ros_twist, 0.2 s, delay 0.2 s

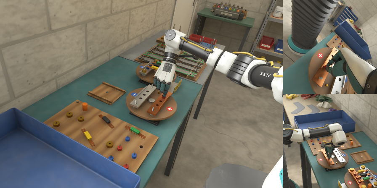R 329 -543 91, 0 -1 -100, 0 100 -1, 0, tips 14 38 124, 17 52 126, 7 44 66, -10 41 60, -22 41 54. Base. Camera 252 235 598, 19 -81 -56, -95 -30 12

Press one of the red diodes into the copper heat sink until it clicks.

twist: {linear: {x: 0.006, y: -0.002, z: 0.023}, angular: {x: 0.00, y: 0.00, z: 0.00}}
gripper: {position: 0.000}
thumb: {thumb_x: 0.000, thumb_y: 0.000, thumb_z: 0.000}
index: {index_x: 0.000, index_y: 0.000, index_z: 0.000}
middle: {middle_x: 0.000, middle_y: 0.000, middle_z: 0.000}
ring: {ring_x: 0.000, ring_y: 0.000, ring_z: 0.000}
little: {little_x: 0.000, little_y: 0.000, little_z: 0.000}
cmd_vel: {linear: {x: 0.000, y: 0.000}, angular: {z: 0.00}}
